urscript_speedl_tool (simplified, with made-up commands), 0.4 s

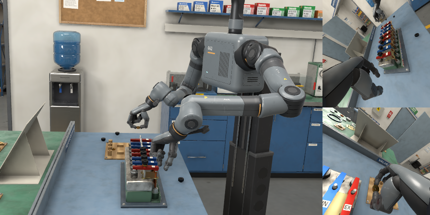R -87 533 1789, 0 100 1, -98 0 20, 7, tips 17 27 107, 25 58 109, 6 44 65, -13 41 58. L 30 503 1263, -13 98 -11, 66 0 -75, 13, tips 16 -26 123, 25 -67 125, 6 -43 74, -13 -40 67. Base. Camera 719, 1 23 97, 100 -5 0

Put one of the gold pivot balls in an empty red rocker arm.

right: speedl(in_tool([0.218, -0.074, -0.030, 0.00, -0.01, -0.70]), a=5)
right: rq_move(243)
right: set_thumb([0.000, 0.000, 0.000])
right: set_index([0.000, 0.000, 0.000])
right: set_middle([0.000, 0.000, 0.000])
right: set_ring([0.000, 0.000, 0.000])
left: speedl(in_tool([0.000, 0.000, 0.000, 0.00, 0.00, 0.00]), a=5)
left: rq_move(221)
left: set_thumb([0.000, 0.000, 0.000])
left: set_index([0.000, 0.000, 0.000])
left: set_middle([0.000, 0.000, 0.000])
left: set_ring([0.000, 0.000, 0.000])
set_base([0.000, 0.000, 0.000])
